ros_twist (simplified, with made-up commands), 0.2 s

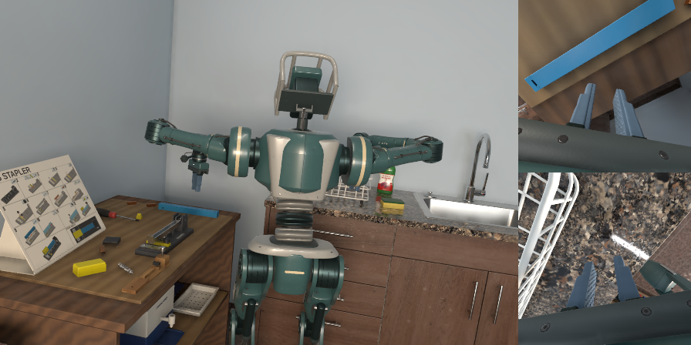R 356 -300 181, 0 0 -100, -86 -50 0, 25. L 403 390 111, -3 5 -100, 84 54 0, 25. Base. Camera -1540 207 577, 98 -4 -19, -3 -100 9

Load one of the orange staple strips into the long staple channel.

right_twist: {linear: {x: 0.000, y: 0.000, z: 0.000}, angular: {x: 0.00, y: 0.00, z: 0.00}}
right_gripper: {position: 0.025}
left_twist: {linear: {x: 0.017, y: 0.255, z: -0.027}, angular: {x: 0.08, y: 0.01, z: 0.02}}
left_gripper: {position: 0.022}
cmd_vel: {linear: {x: 0.000, y: 0.000}, angular: {z: 0.00}}
